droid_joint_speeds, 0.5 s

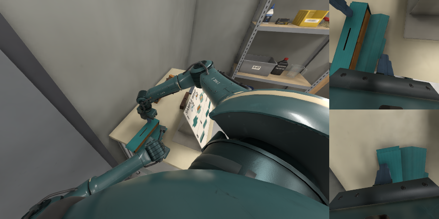R joints 83 43 -114 83 -99 62 115, 501 -289 52, 5 -10 -99, -94 -35 -1, 0. L joints 47 -11 -95 83 -159 70 28, 329 -227 47, 39 -37 -84, -90 -34 -26, 0. Torso joints 472. Base. Head -42 44. Camera 89 -54 604, 54 -48 -69, -67 -74 0

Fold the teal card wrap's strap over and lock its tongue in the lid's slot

[0.00, 0.00, 0.00, 0.00, 0.00, 0.00, 0.00, 1.00, 0.04, -0.03, -0.17, -0.12, 0.01, -0.15, 0.14, 1.00, 0.000, 0.000, 0.000, 0.000, 0.00, 0.00]
